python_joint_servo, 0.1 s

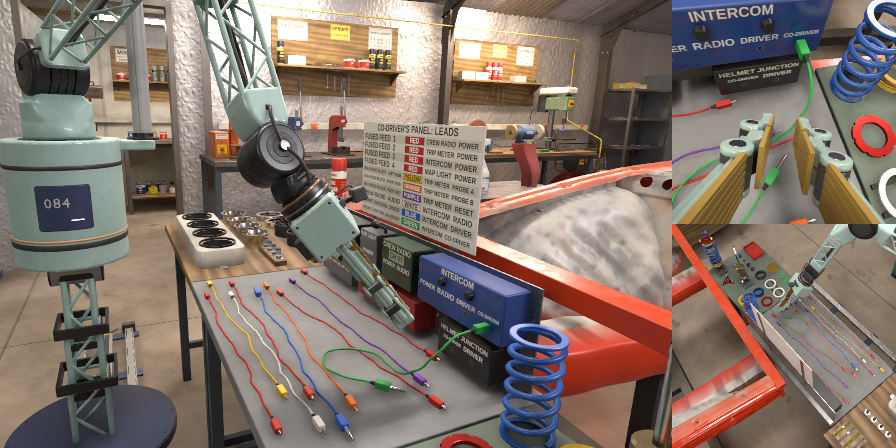R joints -25 64 92 -76 -26 38, 871 546 154, 24 58 -78, 93 -37 1, 24. Torso joints 318. Camera 1513 123 483, -88 42 -23, 42 91 1
arm.servo_j([-0.430, 1.120, 1.603, -1.332, -0.461, 0.667])
arm.gripper.move(0.024)
torso.move(0.318)

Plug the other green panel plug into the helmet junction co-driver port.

arm.servo_j([-0.436, 1.105, 1.697, -1.094, -0.442, 0.506])
